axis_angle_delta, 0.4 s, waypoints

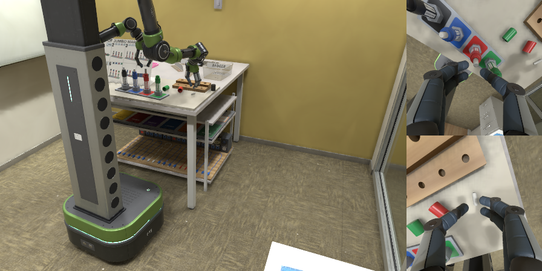R 540 -230 827, 10 -1 -99, -28 -96 -2, 20, tips 0 -19 146, 12 18 147, -12 18 147. L 398 20 952, 0 0 -100, 57 -82 0, 20, tips 0 19 145, 12 -18 147, -12 -18 147. Base. Camera -1124 -1146 1437, 80 40 -45, 46 -89 2

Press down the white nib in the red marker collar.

right position: 0.3 -0.2 -0.9; rotation: 0.01 0.89 0.46 6.4; gripper: 2.0; thumb: 0.0 0.0 0.0; index: 0.0 0.0 0.0; middle: 0.0 0.0 0.0
left rotation: -0.34 0.35 0.87 0.1; gripper: 2.0; thumb: 0.0 0.0 0.1; index: 0.0 0.0 0.0; middle: 0.0 0.0 0.0
base: 0.0 0.0 0.0
